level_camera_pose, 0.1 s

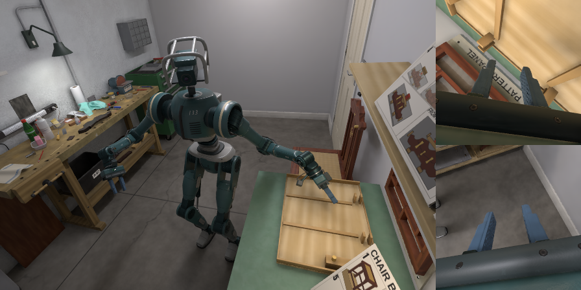R -599 817 924, 32 75 -58, -56 -35 -75, 41. L 423 812 749, 45 65 -61, 27 56 79, 38. Base. Camera 1713, -6 54 84, 99 10 0
R350704481532575442444465425041 L606703437545565439527556579038 B500500500

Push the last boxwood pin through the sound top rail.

L600704426545568442538544581038
